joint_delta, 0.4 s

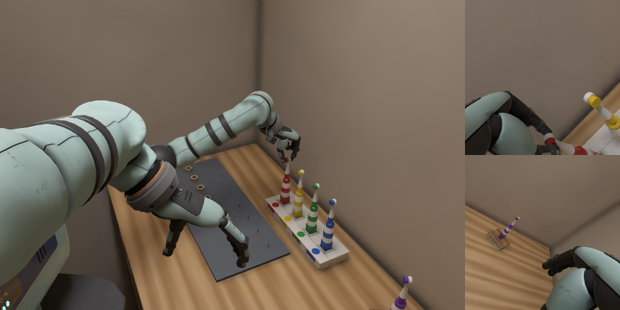R joints 135 39 -89 121 -116 93 -98, 343 34 1205, 0 0 -100, 100 0 0, 81, tips 13 -10 103, 18 89 104, 3 90 105. L joints 21 47 24 83 59 -98 41, 481 599 994, 2 1 -100, -86 -51 -2, 5, tips 12 -26 104, 14 -50 106, 6 -38 53. Torso joints 313. Base. Camera 423 -310 1586, -10 84 -54, 99 10 -2

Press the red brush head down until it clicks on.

R500500500500500500500500 L501501500502502497502509t500505500i499493499m500501504 B500500500
